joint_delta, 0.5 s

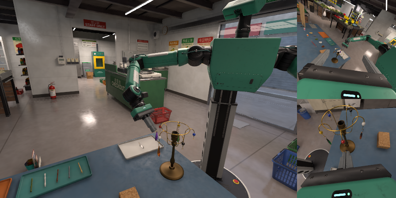R joints 26 82 -50 103 -54 43 -75, 506 -404 169, 30 67 -68, 91 -42 0, 1. L joints 58 25 -17 95 -69 88 -20, 591 110 564, -10 -96 -25, -97 3 25, 110. Torso joints 749. Camera 1097 -253 496, -92 -28 -28, -30 95 3

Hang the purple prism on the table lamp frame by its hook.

R511483496510465494536499
